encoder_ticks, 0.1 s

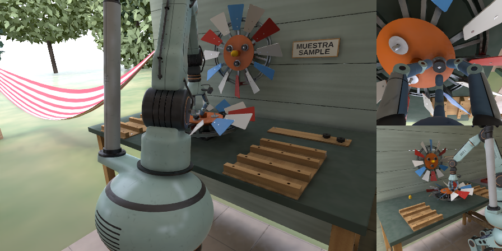R joints -31 8 119 -7 44 -110, 323 200 113, 0 1 -100, -83 56 0, 34, tips 0 -25 146, 22 13 146, -22 13 146. Torso joints 200. Base. Camera -472 -474 390, 70 64 -31, 66 -75 -6
1696,2134,3406,1965,2550,791,34,0,-25,146,22,13,146,-22,13,146,200,0,0,2048

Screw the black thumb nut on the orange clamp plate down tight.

1696,2138,3409,1963,2542,490,25,0,-21,146,18,10,146,-18,11,146,200,0,0,2048
